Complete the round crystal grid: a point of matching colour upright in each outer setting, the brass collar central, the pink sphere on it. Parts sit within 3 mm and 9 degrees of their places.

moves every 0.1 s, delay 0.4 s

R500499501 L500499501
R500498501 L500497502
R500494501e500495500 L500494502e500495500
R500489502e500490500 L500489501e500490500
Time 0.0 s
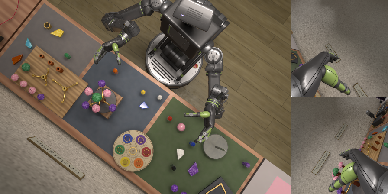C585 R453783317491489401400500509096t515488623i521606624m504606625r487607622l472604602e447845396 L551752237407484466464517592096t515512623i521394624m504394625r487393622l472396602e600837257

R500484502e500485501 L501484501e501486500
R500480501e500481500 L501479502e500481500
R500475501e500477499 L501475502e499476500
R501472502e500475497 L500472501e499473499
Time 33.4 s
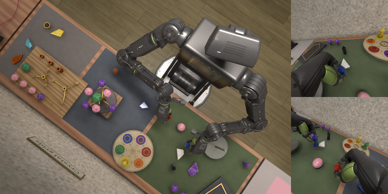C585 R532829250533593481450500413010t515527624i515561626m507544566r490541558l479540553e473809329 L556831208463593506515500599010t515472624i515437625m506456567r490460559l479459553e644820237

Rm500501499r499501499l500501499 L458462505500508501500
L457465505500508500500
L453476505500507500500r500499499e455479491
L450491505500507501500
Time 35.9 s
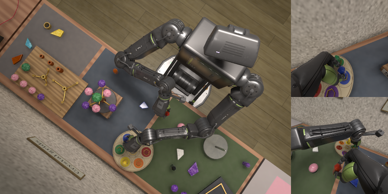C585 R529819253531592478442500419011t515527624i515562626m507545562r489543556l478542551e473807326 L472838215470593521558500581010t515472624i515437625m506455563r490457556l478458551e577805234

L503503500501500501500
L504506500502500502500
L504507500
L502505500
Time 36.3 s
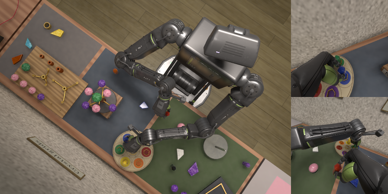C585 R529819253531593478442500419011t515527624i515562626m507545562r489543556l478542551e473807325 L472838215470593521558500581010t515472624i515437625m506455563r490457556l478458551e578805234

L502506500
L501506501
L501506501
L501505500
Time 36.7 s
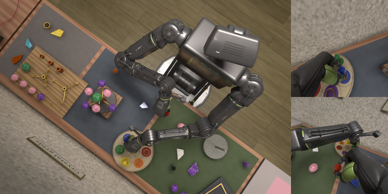C585 R529819253531593478442500419011t515527624i515562626m507545562r489543556l478542551e473807325 L473840215468592523558500581010t515472624i515437625m506455563r490457556l478458551e579806234

hold
hold
Lt501490497i501510497
Lt500496499i500503499
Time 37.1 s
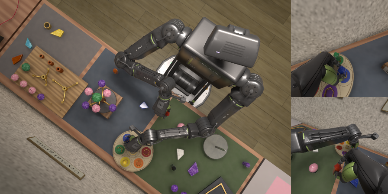C585 R529819253531593478442500419011t515527624i515562626m507545562r489543556l478542551e473807325 L473844215468592523558500581010t515472624i515437625m506455563r490457556l478458551e579808235

Lt500501500i500499500
Lt500503500i500497500
Lt500505500i500495500
L502497501t500514500i500485500m500501505r500500503l501502502
L503488500500499500500t500511500i500488500m500502507r500501504l501502505
L506476499500498500500t500507500m500501508r500502507l501502505
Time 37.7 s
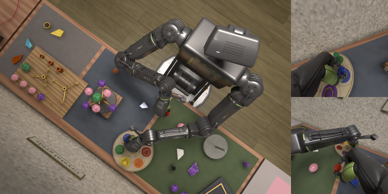C585 R529819253531593478442500419011t515527624i515562626m507545562r489543556l478542551e473807325 L473844215468592523558500581013t515473624i515435625m506455563r490457556l478458551e579808235

L512462498500495500500m500500506r500501504l500501502
L519454497500491500500m500499504r499500503l500500502
L523450497500489500500r500500502l500500502e508490486
L525449497500489500500t500499500m500500501r500500502
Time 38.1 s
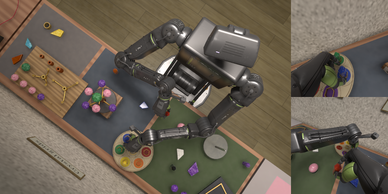C585 R529819253531592478442500419011t515527624i515562626m507545562r489543556l478542551e473807325 L474840214468592523557500582031t515485624i515422625m506457570r490459561l479461555e580807234

L526448496500489500500m500500501r500500502l500500502
R500498498 L526449496501488500500
R496494490 L525448496501488500500r500501501e500476484
R491490480 L526449497500488500500r500501501e505465476
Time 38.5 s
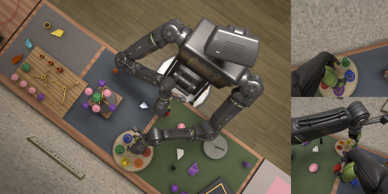C585 R529819253531592478442500419011t515527624i515562626m507545562r489543556l478542551e473807325 L483820213465592517544500590032t515486624i515421625m506456574r490459564l479461558e583804229

R485494467 L529451496500489499500e510457472
R480501458 L534456494500489499500e513462476
R478510456 L542466493500488500500e518478483
R478517456 L549477493501488500500e527486484
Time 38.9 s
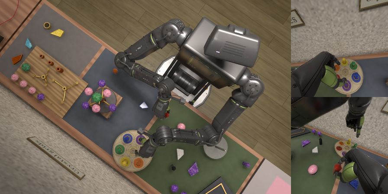C585 R527817248531593478442500419011t515527624i515562626m507545562r489543556l478542551e472805323 L493798211462592511528500596031t515485624i515421625m506456574r490460566l478461559e585794222

R479521457 L554487492501489500500e538484481
R479522457 L556495491500489499500e547480480
R479522457 L556498490500489499500e551477483
R479522457 L556499491500488499500e554474487
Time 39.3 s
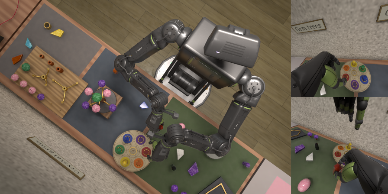C585 R517822230531593479442501418011t515527624i515562626m507545562r489543556l478542551e473803318 L510784208460592504511500599031t515485624i515421625m506456574r490460566l478461559e593783213

R479523458 L556500491501488499500e555473492
R479521461 L555499491501489499500e556473497
R483516469498501501500 L555499491500489499500e557474502
R489510478 L555498492500489500500e556473508
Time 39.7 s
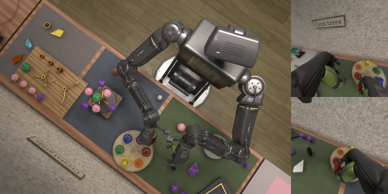C585 R508832211531593479442501418011t515527624i515562626m507545562r489543556l478542551e477803311 L534783203460592497493500600031t515485624i515421625m506456574r490460566l478461559e615774206

R494505490 L555498493501488500500e554481512
R498500498 L554498492500488500500e549489517
L553499492500489499500
R500500502 L553501492500489499500
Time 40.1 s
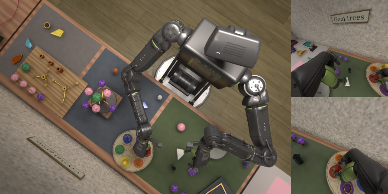C585 R501840197531593478442500419011t515527624i515562626m507545562r489543556l478542551e483802303 L558783198462592491477500597031t515485624i515421625m506456574r490460566l478461559e639762206

L552506492500488499500
L551513492500488499500
L548521492500489499500
L545528493500489500500
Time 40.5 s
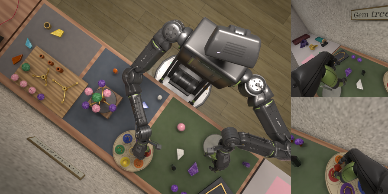C585 R500840196530593477442499419011t515527624i515562626m507545562r489543556l478542551e483801302 L581783194463592484460500592031t515485624i515421625m506456574r490460566l478461559e661760215

L543531494500488500500
L542533495500488499500
L541534494500489499500
L541534494499489500500
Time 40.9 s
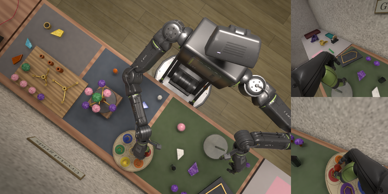C585 R500840196530593477442499419011t515527624i515562626m507545562r489543556l478542551e483801302 L603792190467592479445499583031t515485624i515421625m506456574r490460566l478461559e679760229

L541534494499488500500
L541534495500488499500
L541533494500489499500
L541533494500489500500
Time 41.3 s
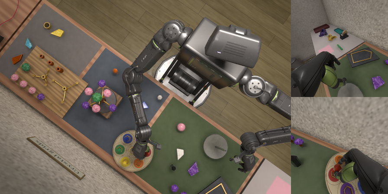C585 R500840196530593477442499419011t515527624i515562626m507545562r489543556l478542551e483801302 L621808186471592473431500573031t515485624i515421625m506456574r490460566l478461559e689757242

L540533494500488500500e503501506
L538531495500489500500e501505503
L531525496500492500500
L522517498499495499500
